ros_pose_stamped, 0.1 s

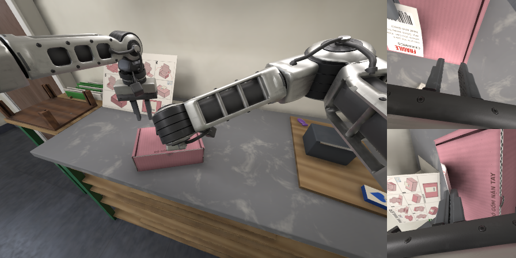R 485 -28 931, 76 -3 -64, -64 3 -77, 0. L 554 66 946, 3 0 -100, 4 100 0, 26. Base. Head -11 39. Camera 124 -17 1216, 76 -15 -63, -20 -98 0
right_pose: {position: {x: 0.4850, y: -0.0283, z: 0.9310}, orientation: {x: -0.628, y: 0.654, z: -0.303, w: 0.294}}
right_gripper: {position: 0.0003}
left_pose: {position: {x: 0.5535, y: 0.0663, z: 0.9464}, orientation: {x: 0.018, y: 1.000, z: -0.001, w: 0.014}}
left_gripper: {position: 0.0260}
base: {forward: 0.0000, left: 0.0000, turn_left: 0.000}
head: {pan: -0.200, tilt: 0.679}

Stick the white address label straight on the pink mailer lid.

right_pose: {position: {x: 0.4748, y: -0.0283, z: 0.9060}, orientation: {x: -0.628, y: 0.654, z: -0.303, w: 0.294}}
right_gripper: {position: 0.0026}
left_pose: {position: {x: 0.5524, y: 0.0155, z: 0.9294}, orientation: {x: 0.018, y: 1.000, z: 0.000, w: 0.015}}
head: {pan: -0.198, tilt: 0.680}
